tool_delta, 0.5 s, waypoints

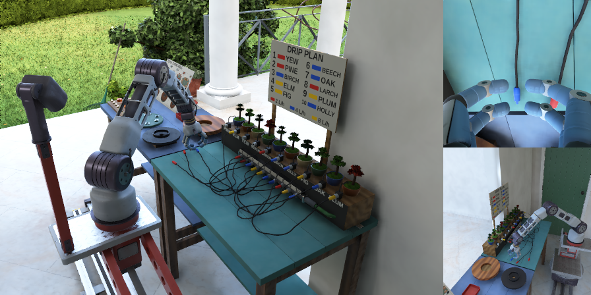R -125 877 1715, 20 98 8, -91 21 -35, 21, tips 19 -18 131, 18 19 130, -18 18 131, -18 -19 131. Base. Camera 915, 0 46 89, 100 0 0

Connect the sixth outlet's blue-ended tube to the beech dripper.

R501500541500500500499t500500500i500500500m500501500r500500500 B500500500
